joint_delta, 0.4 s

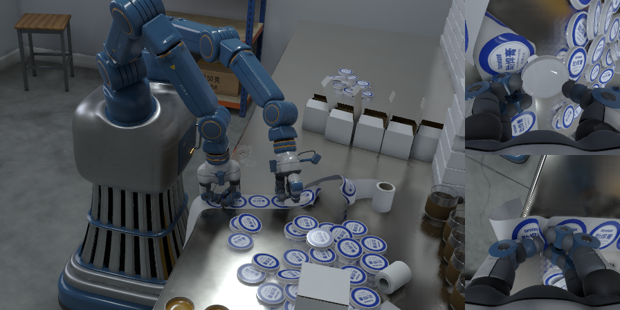R joints 44 27 14 117 -41 27 -20, 386 -380 16, 12 4 -99, 92 37 12, 0, tips 0 -10 109, 16 12 112, -15 12 113. L joints -44 88 -15 41 18 32 141, 564 -342 33, 31 -49 -82, 29 -77 57, 44, tips 0 37 108, 16 -33 109, -18 -26 108. Torso joints 69. Camera 639 -1519 803, -17 85 -49, 97 23 6

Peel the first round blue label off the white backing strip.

R512500501507501488490500t500513490i500487493m500486491 L507508506495501496491485t500491497i500507498m502501500
